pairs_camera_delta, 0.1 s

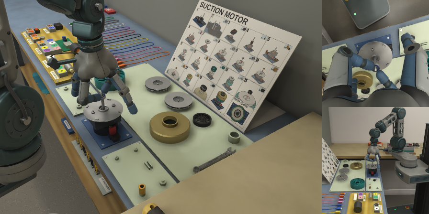R -160 -18 792, 4 79 61, 45 -56 70, 12, tips 0 -16 129, 97 0 155, 0 15 125, -97 0 156. Base. Camera 1349, 1 -81 -58

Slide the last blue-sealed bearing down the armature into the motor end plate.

position x=+0 y=+0 z=+0 rotation rx=-0.2 ry=+0.0 rz=+0.1 grip=-12 thumb thumb_x=+0 thumb_y=+9 thumb_z=-8 index index_x=+0 index_y=+0 index_z=+0 middle middle_x=+0 middle_y=-11 middle_z=-7 ring ring_x=+0 ring_y=+0 ring_z=-1 | base forward=+0 left=+0 turn_left=+0.0
